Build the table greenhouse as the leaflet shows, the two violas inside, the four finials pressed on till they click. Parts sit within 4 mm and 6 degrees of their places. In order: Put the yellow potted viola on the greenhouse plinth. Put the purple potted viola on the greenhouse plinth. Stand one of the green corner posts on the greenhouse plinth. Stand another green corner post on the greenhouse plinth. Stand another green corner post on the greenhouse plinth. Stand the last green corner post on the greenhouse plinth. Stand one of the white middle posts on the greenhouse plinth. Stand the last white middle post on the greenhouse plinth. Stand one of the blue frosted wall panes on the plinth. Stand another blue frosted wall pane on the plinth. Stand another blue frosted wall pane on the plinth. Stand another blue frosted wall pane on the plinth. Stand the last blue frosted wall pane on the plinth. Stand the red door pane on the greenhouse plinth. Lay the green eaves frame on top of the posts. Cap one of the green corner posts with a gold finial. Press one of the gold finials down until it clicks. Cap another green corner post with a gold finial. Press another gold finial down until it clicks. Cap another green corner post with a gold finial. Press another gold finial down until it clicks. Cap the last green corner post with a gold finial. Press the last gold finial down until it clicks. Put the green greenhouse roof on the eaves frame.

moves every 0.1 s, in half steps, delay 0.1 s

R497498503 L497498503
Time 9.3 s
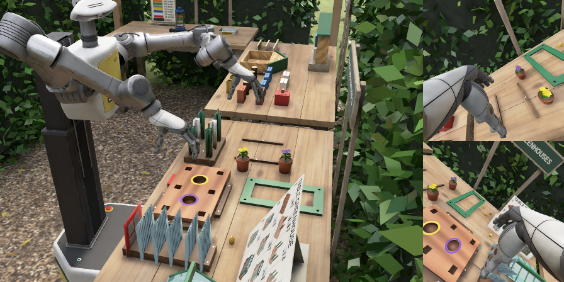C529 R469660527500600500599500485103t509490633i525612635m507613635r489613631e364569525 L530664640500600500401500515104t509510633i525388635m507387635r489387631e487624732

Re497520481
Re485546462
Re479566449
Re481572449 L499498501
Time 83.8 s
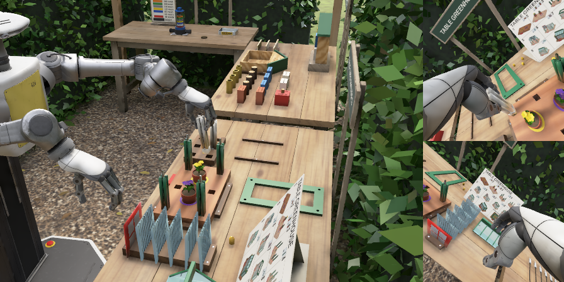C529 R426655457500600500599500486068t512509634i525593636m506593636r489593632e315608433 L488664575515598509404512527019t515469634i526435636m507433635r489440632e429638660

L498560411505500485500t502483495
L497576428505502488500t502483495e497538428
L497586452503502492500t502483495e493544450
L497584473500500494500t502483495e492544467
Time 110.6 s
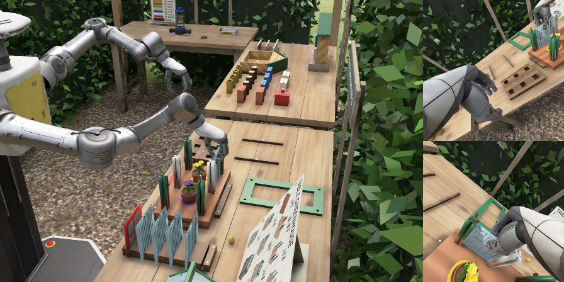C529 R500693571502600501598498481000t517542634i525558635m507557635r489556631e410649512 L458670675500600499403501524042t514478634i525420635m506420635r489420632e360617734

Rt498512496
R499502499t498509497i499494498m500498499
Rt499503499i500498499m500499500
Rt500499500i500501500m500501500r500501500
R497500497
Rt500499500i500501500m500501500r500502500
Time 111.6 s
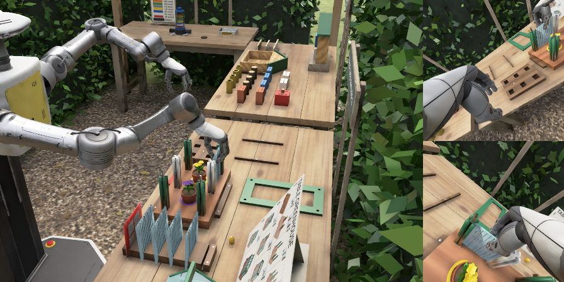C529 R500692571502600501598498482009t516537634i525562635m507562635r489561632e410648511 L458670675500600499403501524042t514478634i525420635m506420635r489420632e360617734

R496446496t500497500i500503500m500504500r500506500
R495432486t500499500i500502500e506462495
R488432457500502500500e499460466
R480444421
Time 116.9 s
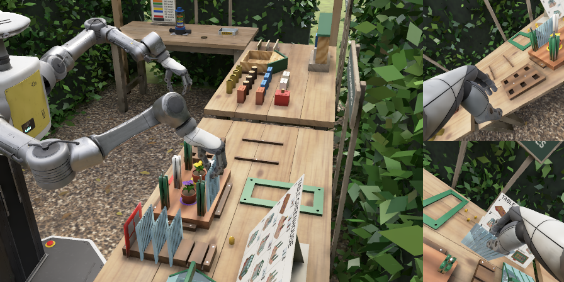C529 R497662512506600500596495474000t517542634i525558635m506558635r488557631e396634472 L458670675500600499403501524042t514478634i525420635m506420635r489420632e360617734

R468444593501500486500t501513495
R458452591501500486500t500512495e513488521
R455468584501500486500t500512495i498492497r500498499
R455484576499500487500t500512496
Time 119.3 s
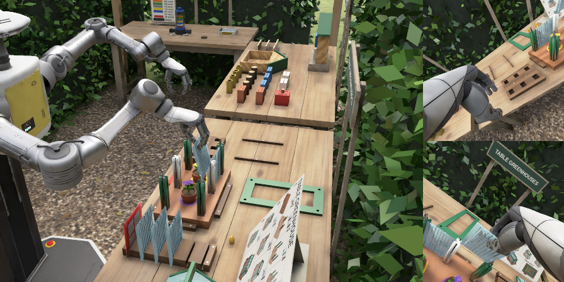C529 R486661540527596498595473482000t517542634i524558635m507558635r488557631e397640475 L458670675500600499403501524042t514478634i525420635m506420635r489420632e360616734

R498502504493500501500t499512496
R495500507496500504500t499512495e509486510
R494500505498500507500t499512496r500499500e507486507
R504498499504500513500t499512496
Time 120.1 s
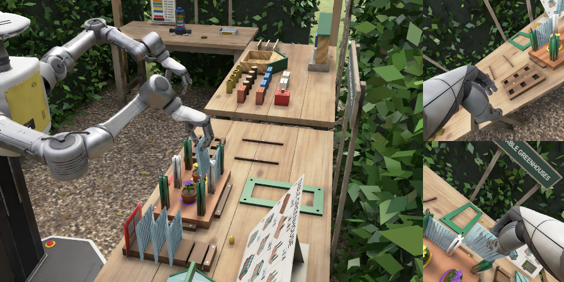C529 R489663541512599497598488483000t517542634i524558635m507558635r488556631e401636480 L458670675501600499403501524042t514478634i525420635m506420635r489420632e360617734

Rt498512496
Rt498512496
Rt498512496
Rt498512496
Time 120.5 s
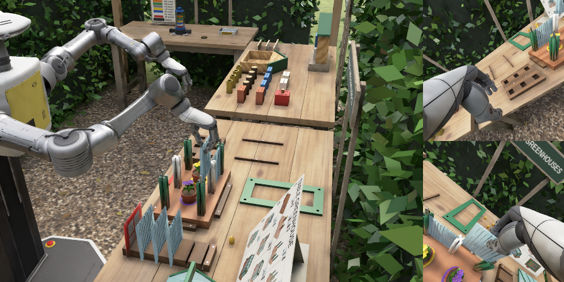C529 R491664540505600499598495483000t517542634i524558636m507558635r488556631e402635482 L458670675500600499403501524042t514478634i525420635m506420635r489420632e360617734

Rt498512496
Rt498512496
R499500496t498512496r500499500
Rt498512496i499492497
R497498497t498512496
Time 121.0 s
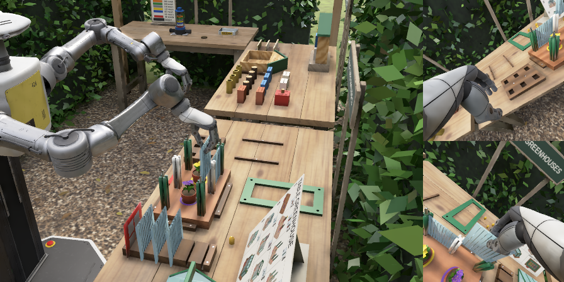C529 R491665540506600499598494482000t517542634i525558636m507558635r488556631e402635482 L458670675500600499403501524042t514478634i525420635m506420635r489420632e360617734

Rt498512496r501498499
Rt498512496i499493497
R499504499t498513496
R497514497t498513495
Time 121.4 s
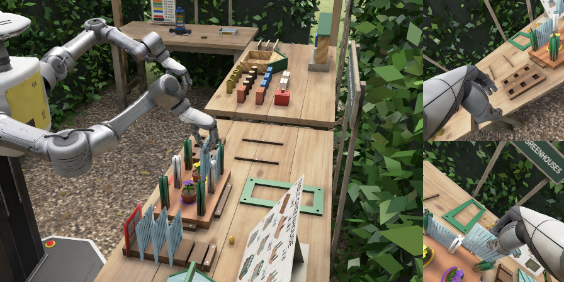C529 R491665540506600499598494482000t517542634i525558635m507558635r489556631e402636482 L458670675500600499403501524042t514478634i525420635m506420635r489420632e360617734

R497536497t498513495
R497562500503500500500t498512495i498493497
R497584500t498512496
R497594497501498499500t498512496e492552500
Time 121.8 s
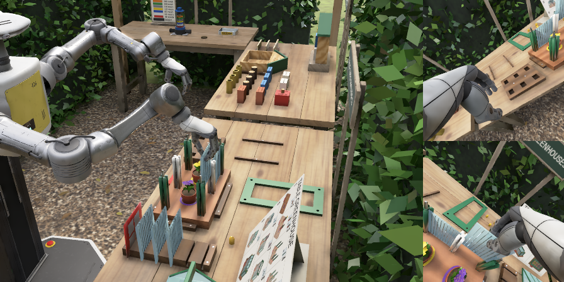C529 R491674540505600500598495482000t517542634i525558635m507557635r489556631e401640481 L458670675500600499403501524042t514478634i525420635m506420635r489420632e360617734

R496586498t498512496e493544501
R496566498t498512495
R497546500t498512495m499498499
R499526499t498512496
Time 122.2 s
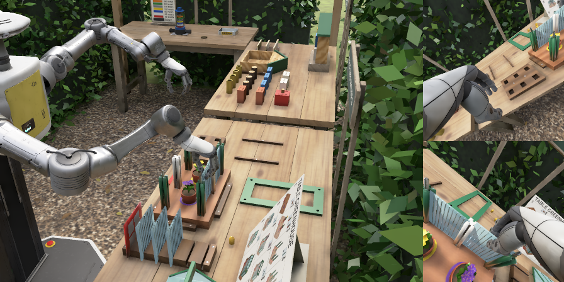C529 R491690540506600500598494483000t517542634i525558635m507557635r489556631e399649481 L458670675500600499403501524042t514478634i525420635m506420635r489420632e360617734

R497514500t498512496
R496504498t498512496
Rt498512496
Rt498512496
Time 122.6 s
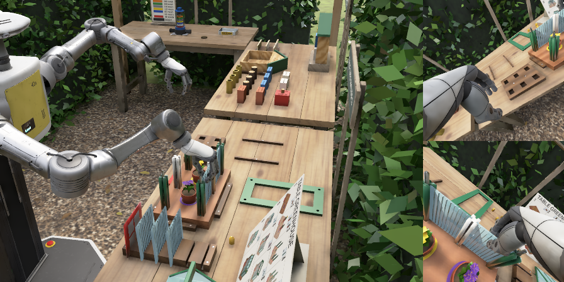C529 R491693540506600500598494483000t517542634i525558635m506557635r489556631e399652481 L458670675500600499403501524042t514478634i525420635m506420635r489420632e360617734

R499500499t498512496
Rt499506498i499496499m500499500r500499500
Rt500500499i500499500m500499500r500499500
Rt500499500i500501500m500501500r500501500
hold
R497496497t500499500i500502500m500502500r500502500
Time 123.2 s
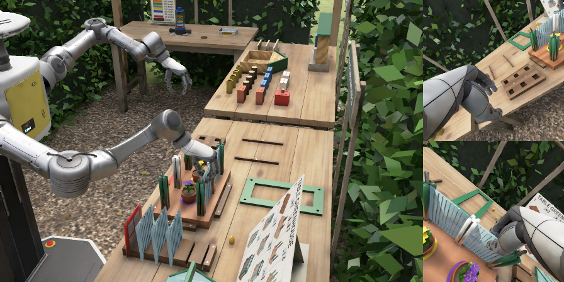C529 R491693540506600500598494483002t517540634i525559635m506558635r489557631e399652481 L458670675500600499403501524042t514478634i525420635m506420635r489420632e360617734

R497492497m500502500r500502500
R499484499t499495500i500505500m500505500r500506500
R497474500t499492500i500509500m500510500r500511500
R497460500t499497500i500504500m500504500r500506500
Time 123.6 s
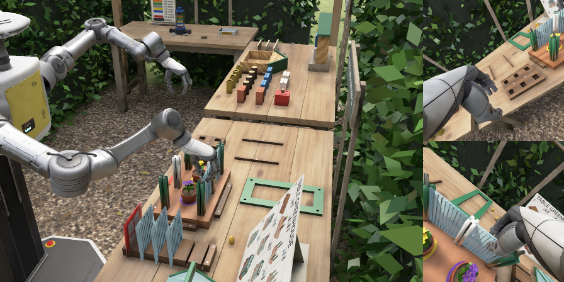C529 R491691540506600500598494483009t516537634i525563635m506562635r489561631e399651481 L458670675500600499403501524042t514478634i525420635m506420635r489420632e360617734

R496450498i500501500m500502500r500504500
R483446496i500499500m500499501
R459450496
R436460482500502503500e478482461
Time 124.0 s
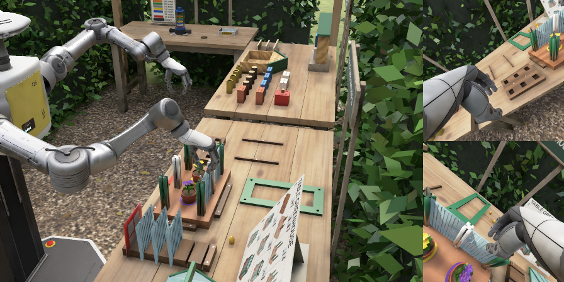C529 R489682540506600500598494483014t516535634i525566635m506566635r489567631e399647480 L458670675500600499403501524042t514478634i525420635m506420635r489420632e360617734

R419470455e462486440
R417484426501504504500e447486424
R433498404501506504500
R453508391500506506500
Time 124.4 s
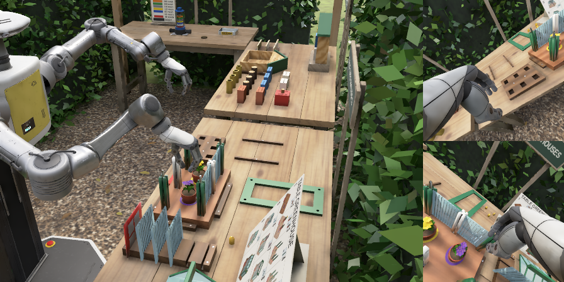C529 R475677530505600500598495481014t516535634i525566635m506566636r489567631e392644468 L458670675500600499403501524042t514478634i525420635m506420635r489420632e360617734

R471514384500506506500
R482518382501506504500
R489524380501506504500
R493526385500506503500e446492457
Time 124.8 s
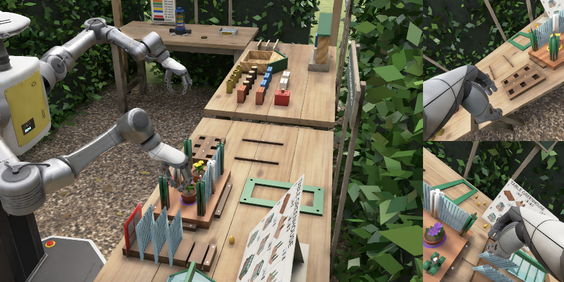C529 R470680507502600501597498477014t516535634i525566635m506566636r489567631e379644454 L458670675500600499403501524042t514478634i525420635m506420635r489420632e360617734

R496528394500506503500e454494466
R497526416500504503500
R497524443
R499514472
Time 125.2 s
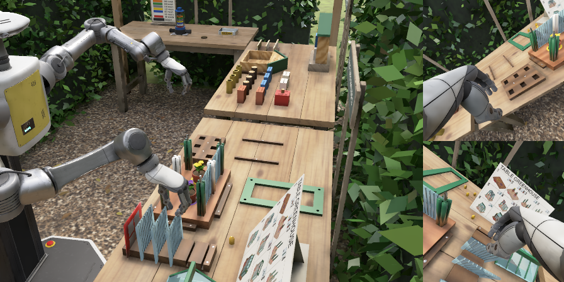C529 R469686486500600501597500474014t516535634i525566635m506566636r489567631e368643446 L458670675500600499403501524042t514478634i525420635m506420635r489420632e360617734

R498506489
hold
hold
hold
R497498500
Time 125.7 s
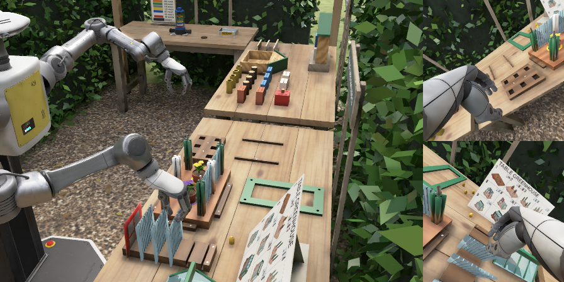C529 R469687485500600500597500474014t516535634i525566635m506566636r489567631e367643445 L458670675500600499403501524042t514478634i525420635m506420635r489420632e360617734

hold
R496496501
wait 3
R496512501
R494526503
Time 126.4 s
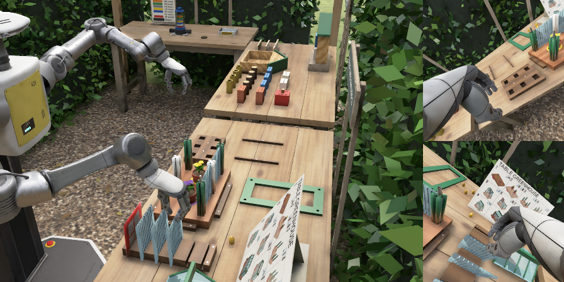C529 R469687485500600500596500474014t516535634i525566635m506566636r489567631e367643445 L458670675500600499403501524042t514478634i525420635m506420635r489420632e360617734

R491544502
R491554502i500498500m500498500r500499500
R493550501t500503501i500495500m500494500r500496500
R497532500
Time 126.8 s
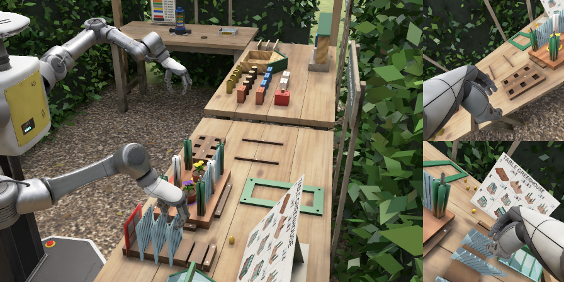C529 R468697486500600500596500474013t516535634i525565635m506565636r489566631e366648446 L458670675500600499403501524042t514478634i525420635m506420635r489420632e360617734

R499514499t501504501i500495500m500494500r500496500
Rt501506500i500495500m500494500r500496500
R497498500t501506500i500495500r500496500
Rt500503499i500498500m500499499r500495500
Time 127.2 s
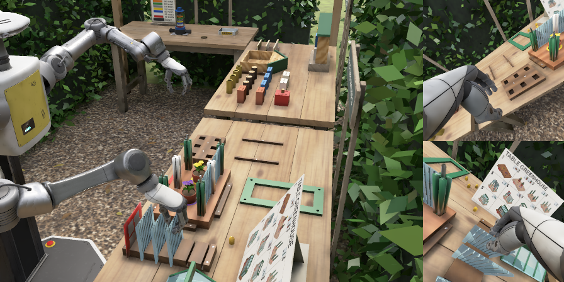C529 R468700486500600500597500474001t517540635i525558636m506558637r489560631e366650446 L458670675500600499403501524042t514478634i525420635m506420635r489420632e360617734

Rt501507497i499498499m500498498r500493500
Rt501513495i499495497m500496497
Rt502516494i499493496m500495497r500498499
Rt501515495r500497499
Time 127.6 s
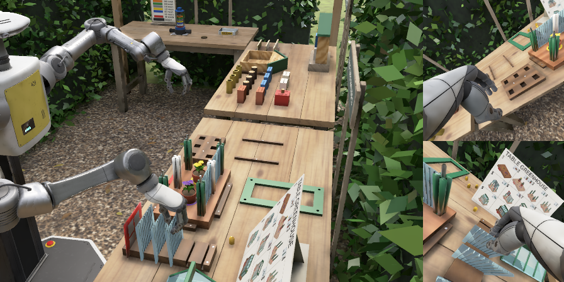C529 R468700486500600500597500474000t517541634i525557634m506557635r489557632e366650446 L458670675500600499403501524042t514478634i525420635m506420635r489420632e360617734

R497496500t501515495i499494498m500495498
R497486500t501515495r500497499
R497472500t501515495r500496498
R499454501t501515495
R500440506t501515495
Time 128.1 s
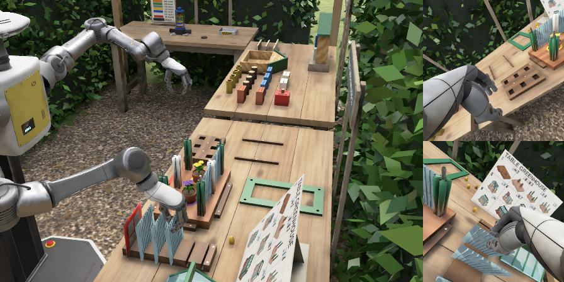C529 R468697486500600500597500474000t517541634i525557635m507557635r489556632e366648446 L458670675500600499403501524042t514478634i525420635m506420635r489420632e360617734

R503438524500490500500t501515495r500497499e518466505
R504444550500480500500t501514495r500499499e526470511
R507444574500470500500t501514495e530474516
R505444587500464500500t501514495
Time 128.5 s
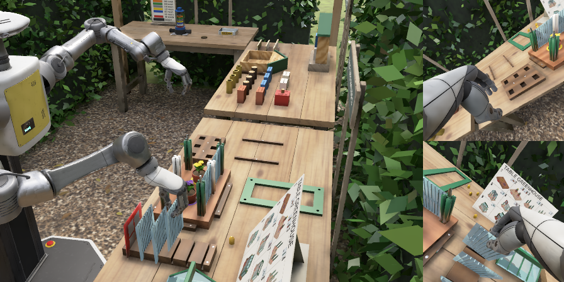C529 R469685493500600500598500483000t517542634i525558635m507557635r489555631e370642447 L458670675500600499403501524042t514478634i525420635m506420635r489420632e360617734

R504442591503460500500t501514495
R499442592503460500500t501514495
R497444592504460499500t501514495
R497446592504462499500t501514495
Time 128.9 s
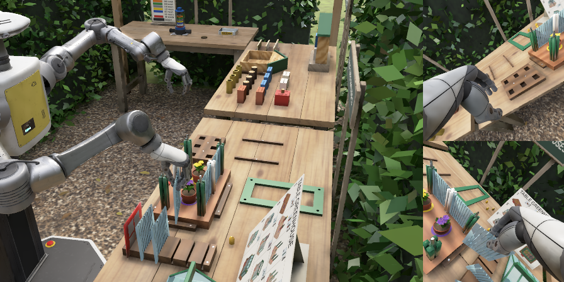C529 R470675509500600501600500507000t517542634i525558635m507557635r489556631e375638451 L458670675500600499403501524042t514478634i525420635m506420635r489420632e360617734

R495448590504462499500t501514495
R494450589504462499500t501514495
R494452589506462497500t501514495e539476535
R494452589506462497500t501514495
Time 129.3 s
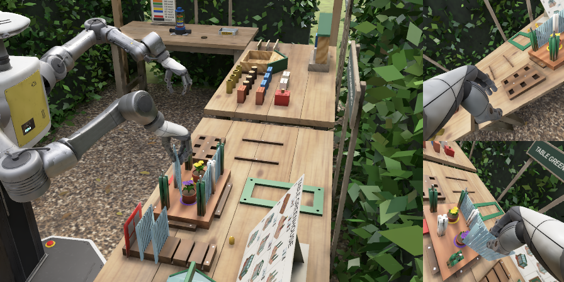C529 R469664530500600503593499537000t517542634i525558635m507557635r489556631e385633458 L458670675500600499403501524042t514478634i525420635m506420635r489420632e360617734

R495454588506462497500t501514495
R498456585509462498500t501514495
R504458582509462498500t501514495
R510460580507462496500t501514495
